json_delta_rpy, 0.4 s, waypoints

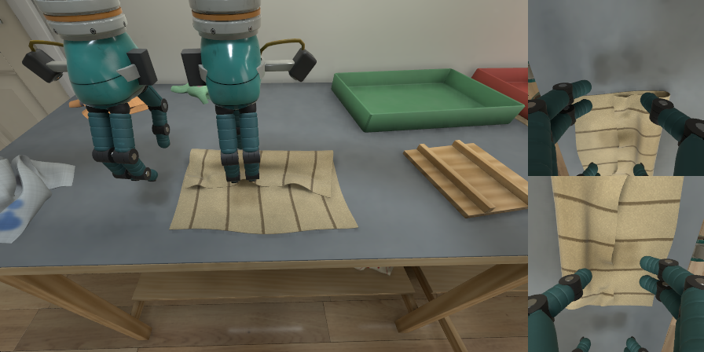R 424 31 71, 1 -1 -100, -99 -11 -1, 51, tips 0 -35 145, 12 33 147, -12 33 147. L 428 157 70, 1 0 -100, 100 -8 1, 52, tips 0 35 145, 12 -34 147, -12 -34 146. Base. Head 0 45. Camera 189 0 265, 71 0 -71, 0 -100 0

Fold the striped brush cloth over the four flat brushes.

{"right": {"position": {"x": -23.6, "y": -70.4, "z": -13.1}, "rotation": {"roll": 0.0, "pitch": 1.2, "yaw": 27.3}, "grip": 0.43, "thumb": {"thumb_x": 0.0, "thumb_y": -1.3, "thumb_z": 0.0}, "index": {"index_x": 0.0, "index_y": 1.4, "index_z": 0.0}, "middle": {"middle_x": 0.0, "middle_y": 1.4, "middle_z": 0.0}}, "left": {"position": {"x": -20.4, "y": -38.6, "z": -13.1}, "rotation": {"roll": 0.3, "pitch": 1.2, "yaw": -22.3}, "grip": 0.44, "thumb": {"thumb_x": 0.0, "thumb_y": 1.6, "thumb_z": 0.0}, "index": {"index_x": 0.0, "index_y": -1.8, "index_z": 0.0}, "middle": {"middle_x": 0.0, "middle_y": -1.8, "middle_z": 0.0}}, "base": {"forward": 0.0, "left": -0.1, "turn_left": 0.0}, "head": {"pan": -0.2, "tilt": -0.1}}
